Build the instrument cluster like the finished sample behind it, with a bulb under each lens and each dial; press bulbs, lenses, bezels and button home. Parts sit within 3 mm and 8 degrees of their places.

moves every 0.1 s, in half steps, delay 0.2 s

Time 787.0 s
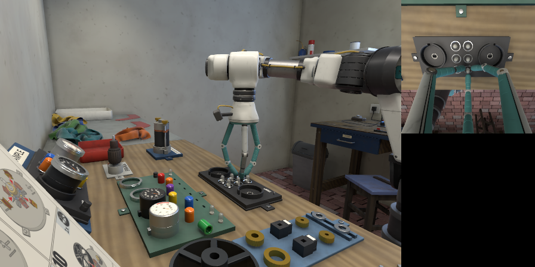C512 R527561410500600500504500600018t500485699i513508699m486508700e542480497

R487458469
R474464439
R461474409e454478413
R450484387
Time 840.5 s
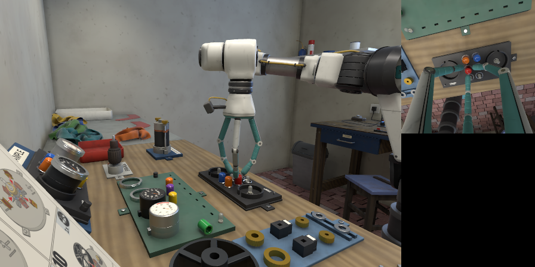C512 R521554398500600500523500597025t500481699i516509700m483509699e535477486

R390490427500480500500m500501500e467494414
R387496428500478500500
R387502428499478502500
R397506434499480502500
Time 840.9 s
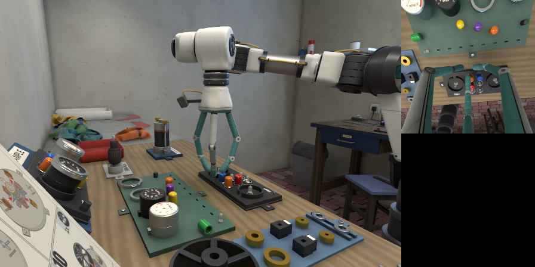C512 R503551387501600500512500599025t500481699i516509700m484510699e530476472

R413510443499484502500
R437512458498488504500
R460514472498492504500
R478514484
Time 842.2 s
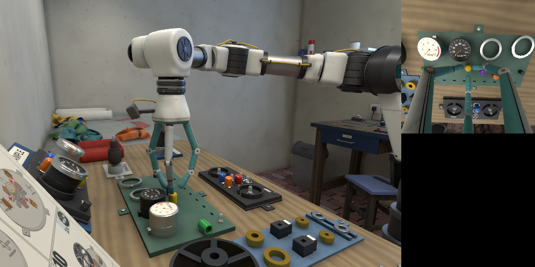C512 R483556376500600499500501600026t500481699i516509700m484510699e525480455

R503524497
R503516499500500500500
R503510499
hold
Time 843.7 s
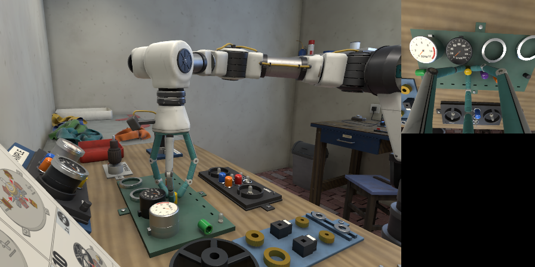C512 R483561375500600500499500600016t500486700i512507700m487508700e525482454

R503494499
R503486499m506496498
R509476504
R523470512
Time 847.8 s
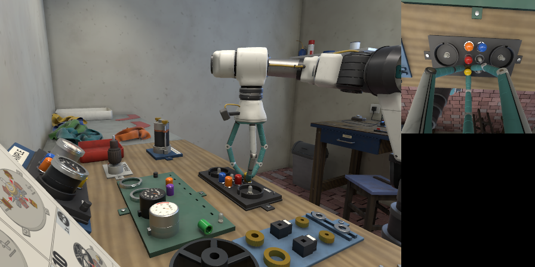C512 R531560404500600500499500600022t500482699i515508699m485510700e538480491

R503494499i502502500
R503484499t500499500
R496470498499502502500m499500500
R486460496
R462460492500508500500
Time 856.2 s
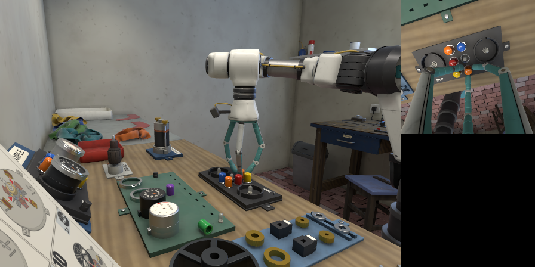C512 R528560410500600500529500596031t500478699i519510700m481511700e542480497

R503492499
R503482499
R502470496500502500500
R499464491500508500500
R494466482500518500500
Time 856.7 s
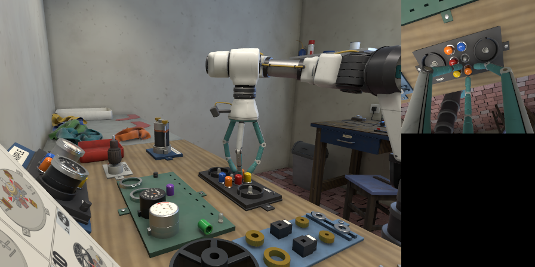C512 R528558410500600500529500596034t500477699i520511700m479512700e542480497

R491474470500530500500
R487484464500538500500e483486469
R485490459499542502500e482486466
R483494458499544502500
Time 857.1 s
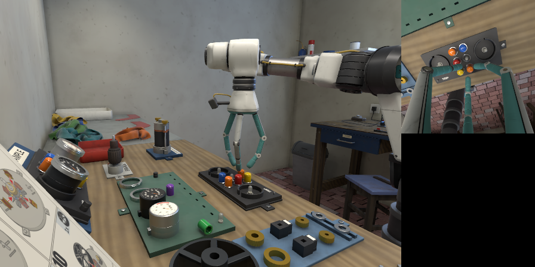C512 R526553407500600500541500591034t500477699i520511700m479512700e540477493

R484494456499544502500
R486496457500544500500
R486496457500544500500
R485496459500544500500
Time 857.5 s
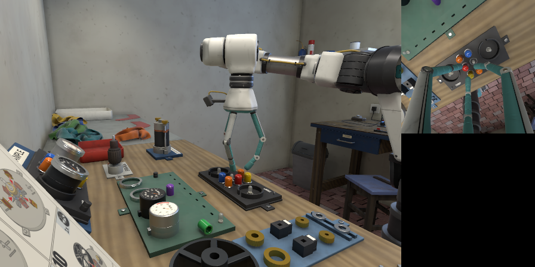C512 R523552400500600500563500578034t500477699i520511700m479512700e536475487

R485498459500544500500
R485498459500544500500
R486498457499544502500
R485498459499544502500e488492467
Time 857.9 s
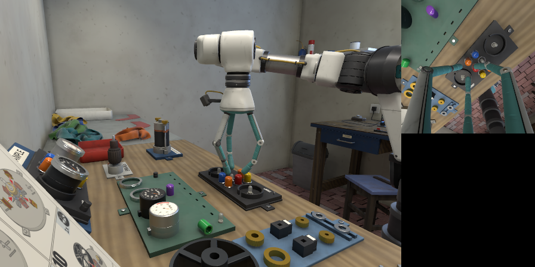C512 R520552393500600500581500559034t500477699i520511700m479512700e533475479

R485498459499544502500
R485500459500544500500
R485500459500544500500
R486500457500544500500
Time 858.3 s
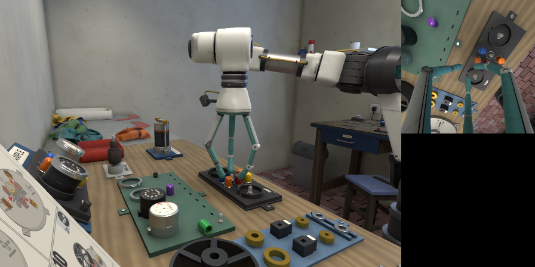C512 R517552386500600500594500535034t500477699i520511700m479512700e530473473

R485500459500542500500
R485500459499544502500
R485500459501544503500
R485500459501544503500
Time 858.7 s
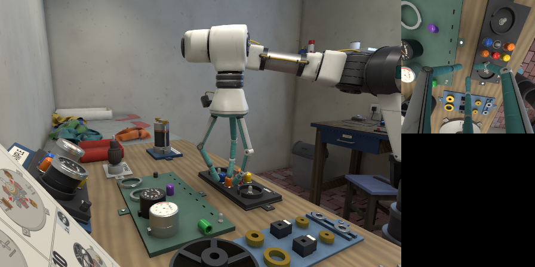C512 R514552379501600500600499510034t500477699i520511700m479512700e528473465

R484500456500544500500
R485502459500544500500
R485502459500544500500
R485502459500542500500e496494459
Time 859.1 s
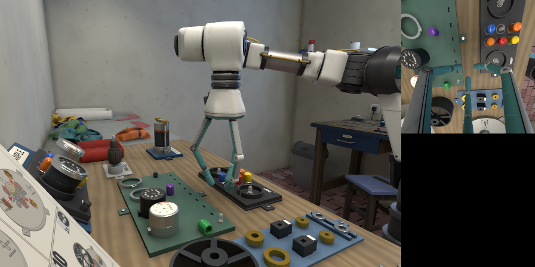C512 R510553372500600500599500483034t500477699i520511700m479512700e527473458

R486502457499542502500e496498459
R485502459499544502500e497498462
R485504459499544502500
R485504459500544500500
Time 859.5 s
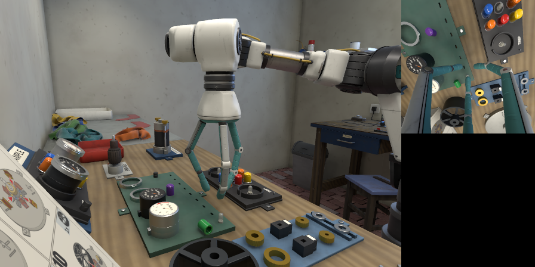C512 R507553365500600500591500458034t500477699i520511700m479512700e526472450

R485504459500544500500
R485506459500544500500
R485506459499544502500
R486508461499540502500
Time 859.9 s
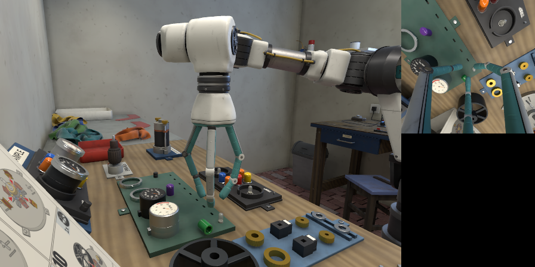C512 R504554358501600501577500436034t500477699i520511700m479512700e525473443

R488508467499534502500
R491508475500526500500
R496508483500518500500
R499508491
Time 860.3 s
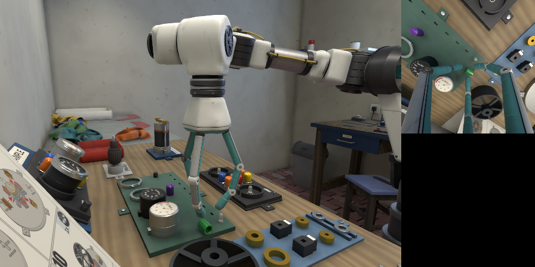C512 R501556352500600500560500420034t500477699i520511700m479512700e525474436

R502508496499504502500
R501506498
R503504499
hold
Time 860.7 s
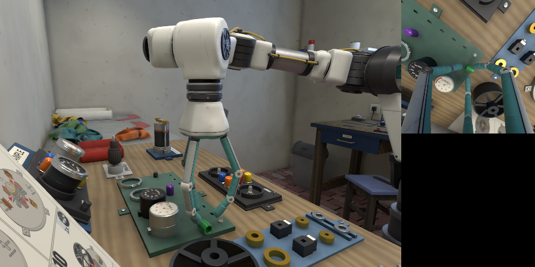C512 R501557350500600500555500416034t500477699i520511700m479512700e525475435

hold
R503498499
hold
R503504499
R503512499500498500500
R503522499
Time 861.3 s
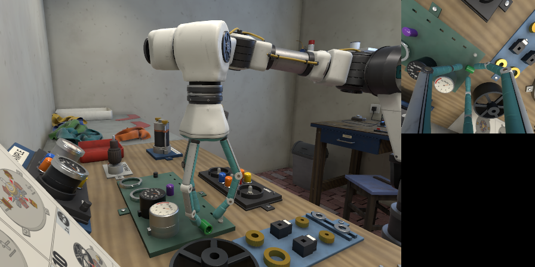C512 R501558350500600500555500416034t500477699i520511700m479512700e525475435

R503524497500496500500
R503520497
R503514497
R503508499
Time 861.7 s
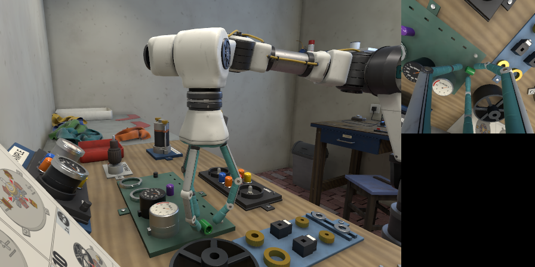C512 R501562350500600500556500417034t500477699i520511700m479512700e525477435

hold
hold
hold
Rt500502500i497499500m504498499
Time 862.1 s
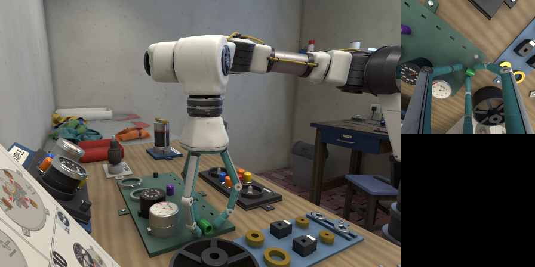C512 R501563350500600500556500417034t500477699i520511700m479512700e525478435

Rt500504500i495498500m505497499
Rm505497500
Rt500504500i496497500m504498500
Rt500504500i496497500m504498500
Rt500504500i496497500m505498500
Rt500504500i499500500m501500500
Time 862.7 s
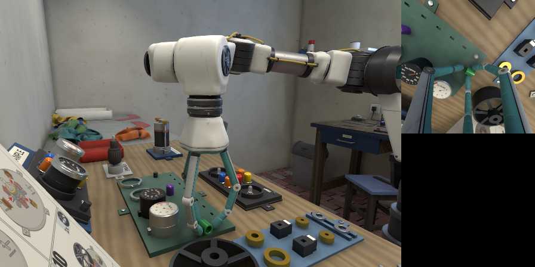C512 R501563350500600500556500417023t500482699i515508700m485509700e525478435

Rt500504501
Rt500501500i495498499m504498499
Rt500504498i489494496m510494496
Rt500506497i486492495m514492495
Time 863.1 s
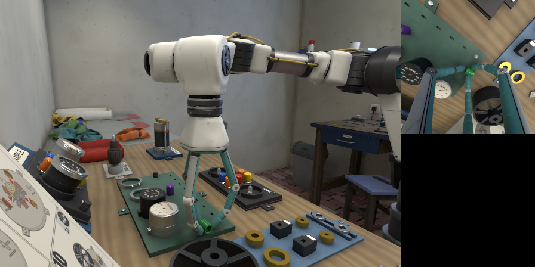C512 R501563350500600500556500417020t500486700i515508700m485509700e525478435

R503496499t500507497i488494495
R503490499i488495496m512495496
R503482499
R503476499
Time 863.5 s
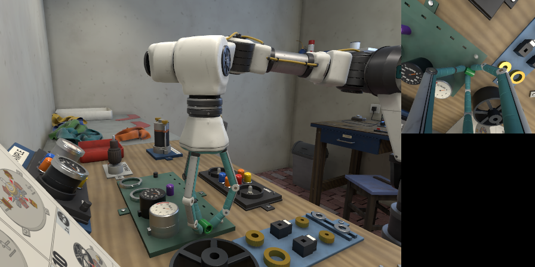C512 R501563350500600500556500417016t500486699i513506699m487507699e525477435

R503476499
R503478499
R503482499
hold
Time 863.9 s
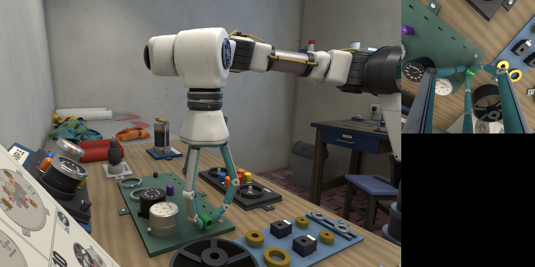C512 R501560350500600500556500417016t500486698i513506699m487507699e525476435

R503492499
Ri488496496m513496496
hold
hold
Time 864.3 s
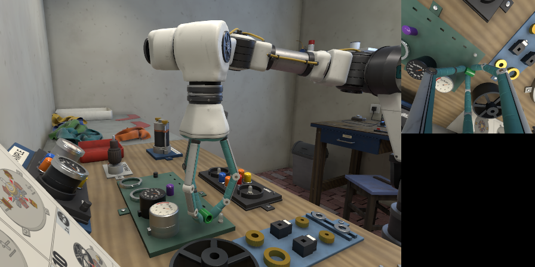C512 R501558350500600500556500417016t500486698i513506699m487507699e525475435

R501498498500494500500
R500498500502488501500
R500496500502482501500
R499494502502476501500
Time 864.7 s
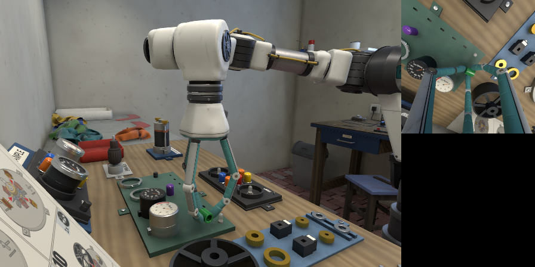C512 R500558350500600500558500418016t500487698i513506699m487507699e525475435

R497492501500468500500
R497492501501460503500
R497492501501456503500
R497492501503454503500
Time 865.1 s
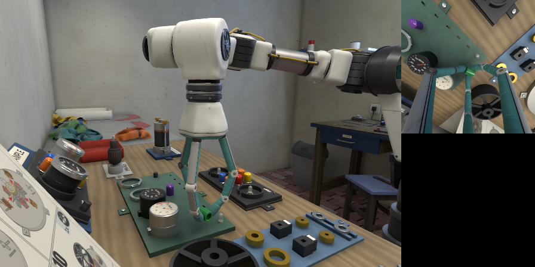C512 R500557351500600501569500428016t500487698i513506699m487507699e525475435

R497490501503454503500
R497492501502454505500
R500492500502456505500t500505499i487497496
R502492501503456508500
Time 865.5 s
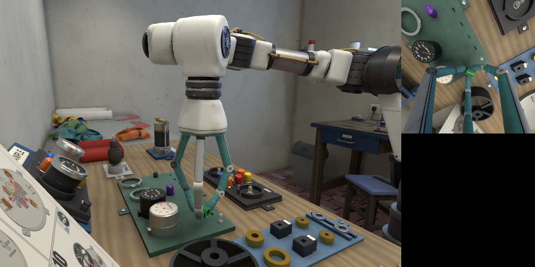C512 R499556351498600502586503450016t500487698i513506699m487507699e525474435

R501492503503456508500
R501494503503454508500
R501494503502456510500e502490512
R501494503502456510500
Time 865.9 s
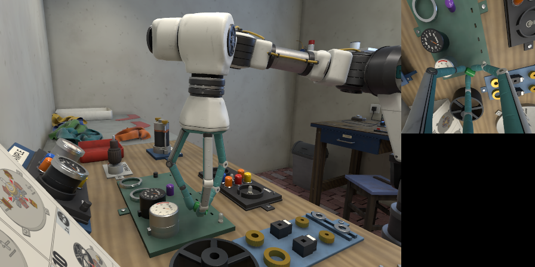C512 R498555351493600502596507474016t500487699i513507699m487507699e525473436

R501492503500456511500
R501494503500456511500
R501496503499456513500
R503496503499456513500m513497496
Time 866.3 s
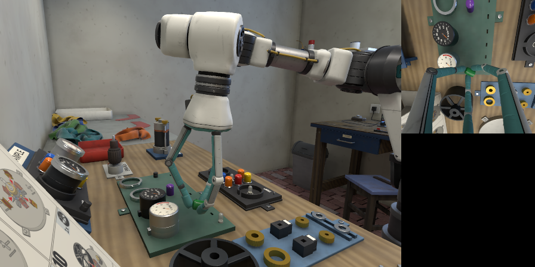C512 R498554352487599500599513501016t500487699i513507699m487507699e526471439

R504494506496456514500
R504496506496458514500
R503496508494458515500
R504498506494458515500
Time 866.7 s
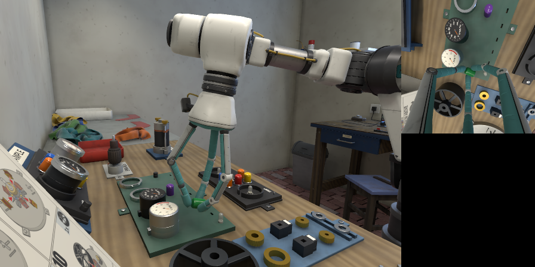C512 R497553352480598495594521527016t500487699i513507700m487508700e526471445

R503498508492458514500
R502498510492458514500
R502498510489458515500
R502500512488458517500e507512564
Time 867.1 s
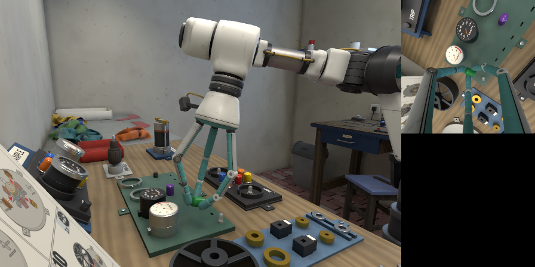C512 R497553353474595485582530548016t500487699i513507700m487508700e526472453

R502502512487460516500
R501502513485460515500
R501502513484460513500
R501502513481460514500
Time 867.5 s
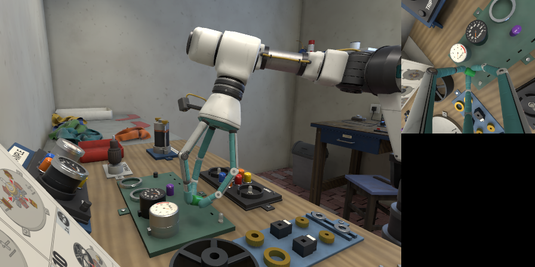C512 R496553354470591472565541564016t500487699i513507700m487508700e528474464

R501504513479462513500
R500508515479462513500
R498508514477462512500
R498510514476462511500t500503499
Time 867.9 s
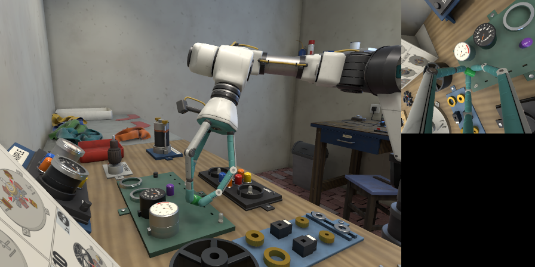C512 R496553356472585455545553572016t500487699i513507700m487508700e531481477

R498510514474464511500
R496512515472466510500
R496514515468468508500
R494518515466468507500
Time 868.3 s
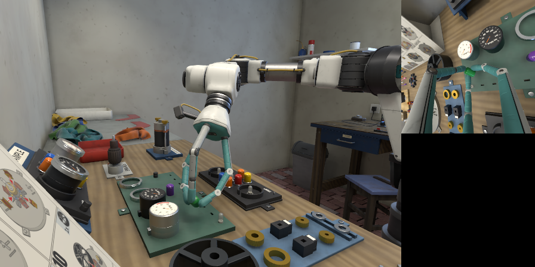C512 R496554357479576438525566571017t500487699i513507700m487508700e536491489

R494518515465470507500
R493520512463472506500
R495524511461476505500
R495528511461480505500
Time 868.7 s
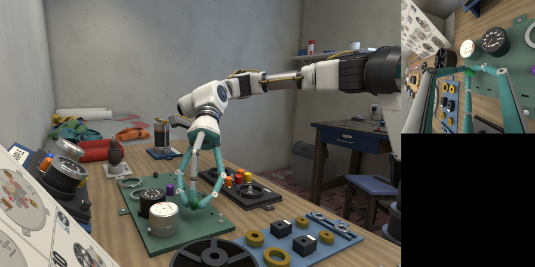C512 R495556359489561422510579561017t500487699i513507700m487508700e542506496

R498526510461488505500
R501524509464494504500
R502520505472500503500
R503514503481500503500
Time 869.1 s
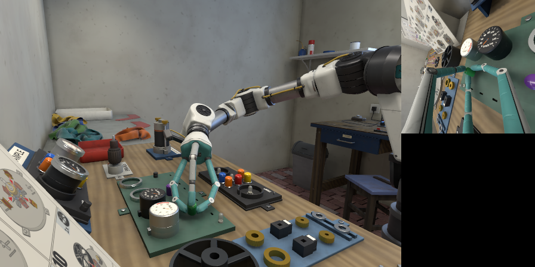C512 R495560360497542409502591542017t500487699i513507700m487508700e550523499

R503506499488502502500
R503504499
hold
R503502497498500499500
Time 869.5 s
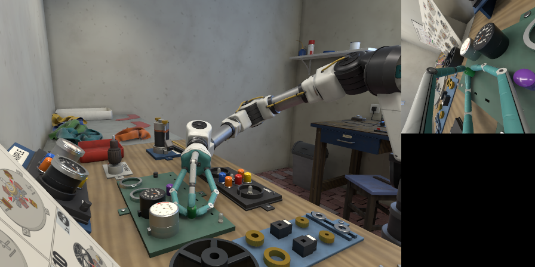C512 R495561361496531405501595531017t500486699i513507700m487507699e554530499

hold
hold
hold
R503502497502500501500t500502499i493499498m507499498
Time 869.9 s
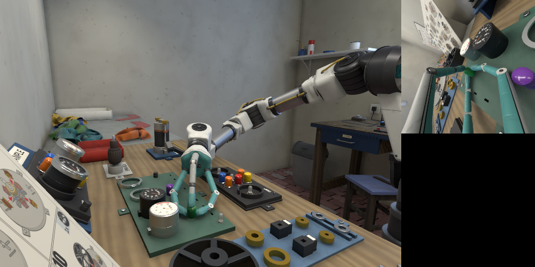C512 R495562361496530405502595530017t500486699i513507699m487507699e554531499

Rt500499500i500499500m500500501
Ri501501500m499501500
Rt500499500i501501500m499502500
Rt500498500i502502500m498502499
Rt500497500i503503500m498503500
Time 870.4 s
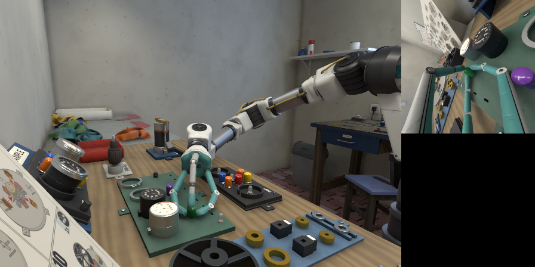C512 R495562361496530405502595530019t500484699i515506700m485506700e554530499

Rt500494500i507506500m494506500
Ri507507500m493507500
Ri507508500m493508500
Ri505508501m494507501
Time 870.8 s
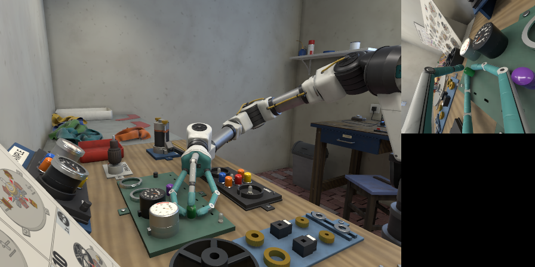C512 R495562361496530405502595530026t500479699i517507699m483507699e554530499

R503502499502498501500m495507501
R503500499504498500500i504508501m496507501
R503494497506500501500i503508501m497507501
R503488497511500500500m497507501
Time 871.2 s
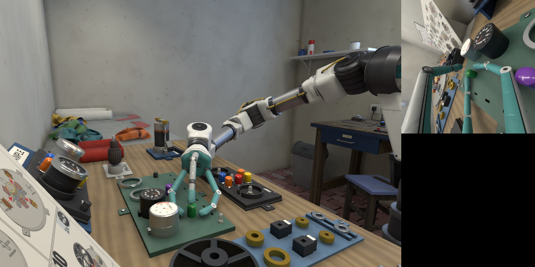C512 R495561361496531405501595531033t500477699i521510699m479510699e554530499

R505478498515500500500m499505501e478450506
R503466497522498499500t500499501
R504460495529500499500i498497500m502498500
R504464495538502499500i497495499m503495499
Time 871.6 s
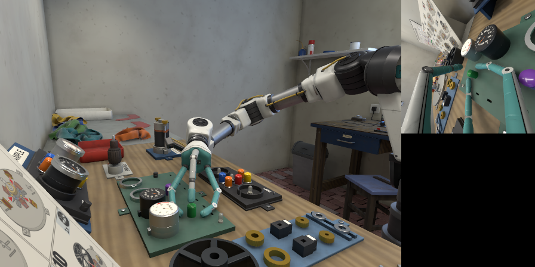C512 R495559361496537407501593537041t500477699i523517700m476517700e550522500

R504472495541506500500
R504478495542508498500i498497500
R504484495542508498500m501499500
R502486494543508497500
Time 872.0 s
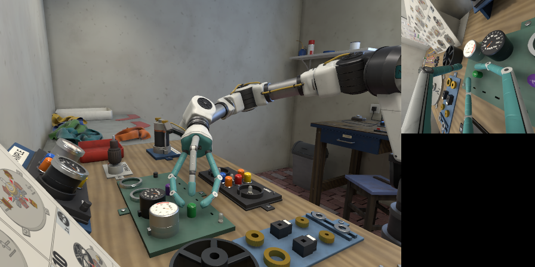C512 R495555361495555417503583555036t500476700i521513699m479512699e543506497

R502486496543508497500
R502486494544510495500
R502488494544510495500
R501488494542510494500
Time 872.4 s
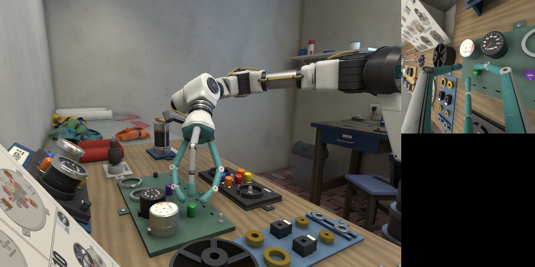C512 R495554361493574433508568573034t500476700i520512700m480512699e537493489

R501490492541508496500e470436427
R503492493542510494500e473438421
R504492491542510494500e475444415
R504496491542510494500
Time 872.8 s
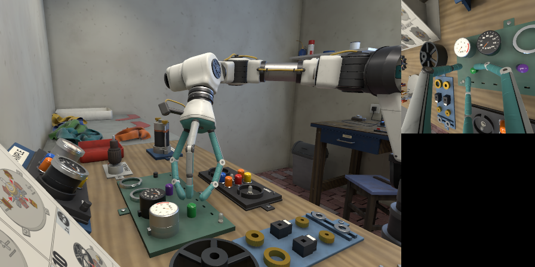C512 R495554362493588453514547587034t500476700i520512700m480512699e531482477

R499498491540510493500
R501500492541512491500
R501500492538512492500
R502500490534510493500
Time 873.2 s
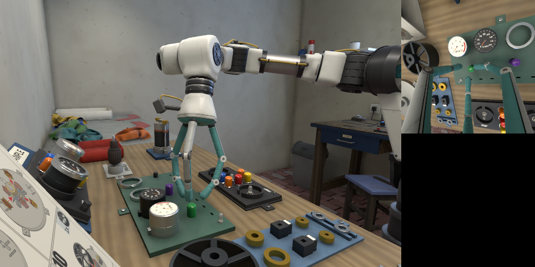C512 R495554362495597476522524595034t500476700i520512700m480512699e527475461

R501500492527508494500
R502500494519504495500
R503500499512502497500
R503500499507502499500
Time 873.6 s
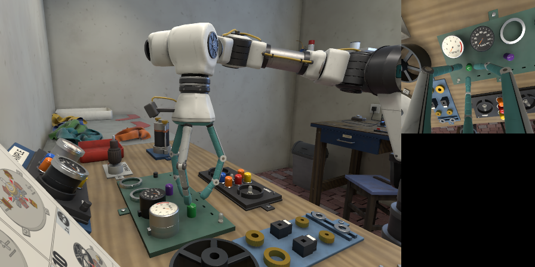C512 R495555362499600495528505596034t500476700i520512700m480512699e526472448

hold
hold
hold
R501512498t500504500i497498500m502499501
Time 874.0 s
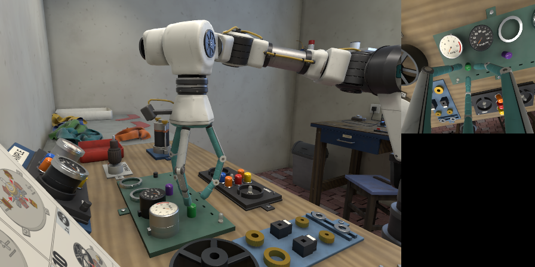C512 R495555362500600500529500596034t500476700i520512700m480512699e526471446

R501524498t500504499i496498499m503498499
R501532498502500501500t500508497i491495497m508495497
R503526499t500502500i499499500m501499500
R503518499t500504499i496497499m505497499
